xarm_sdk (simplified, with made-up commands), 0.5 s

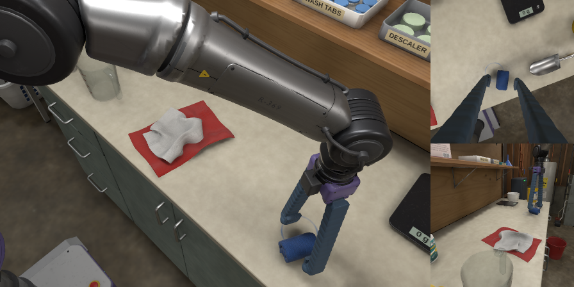R 649 -663 76, 0 0 -100, -48 -88 0, 97. Camera 277 -747 882, 43 42 -80, 69 -72 -1
arm.set_servo_cartesian([648.9, -662.7, 75.6, -179.9, 0.0, -28.8])
arm.set_gripper_position(434)

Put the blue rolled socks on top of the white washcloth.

arm.set_servo_cartesian([647.8, -662.2, 38.5, -180.0, -0.1, -28.7])
